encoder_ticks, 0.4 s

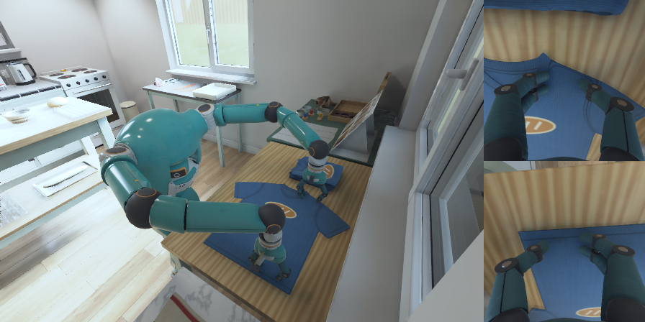R joints 121 50 -93 63 -76 80 39, 652 -172 28, 0 1 -100, -100 1 0, 45, tips 0 -32 145, 12 31 146, -12 31 146. L joints 118 55 -91 66 -78 80 35, 648 214 19, 0 0 -100, 100 -2 0, 45, tips 0 32 145, 12 -31 147, -12 -31 146. Torso joints 346. Base. Camera 815 -514 687, -48 68 -56, 83 55 -5
3426,2614,994,2767,1187,2959,2490,45,0,-32,145,12,31,146,-12,31,146,3393,2672,1016,2797,1164,2960,2441,45,0,32,145,12,-31,147,-12,-31,146,346,0,0,2048

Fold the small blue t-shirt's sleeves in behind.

3421,2612,994,2766,1186,2954,2489,46,0,-32,145,12,31,146,-12,31,146,3388,2670,1016,2796,1162,2955,2441,46,0,32,145,12,-31,146,-12,-31,146,346,0,0,2048
